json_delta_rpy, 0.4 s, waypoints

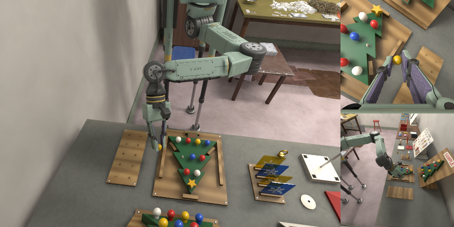R 792 -212 856, 56 5 -83, 35 -92 19, 20. Camera 1128 -213 1392, -66 7 -74, 6 100 4

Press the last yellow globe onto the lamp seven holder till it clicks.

{"arm": {"position": {"x": 12.9, "y": 77.4, "z": -14.0}, "rotation": {"roll": -0.1, "pitch": 0.1, "yaw": 13.9}, "grip": 0.00}}
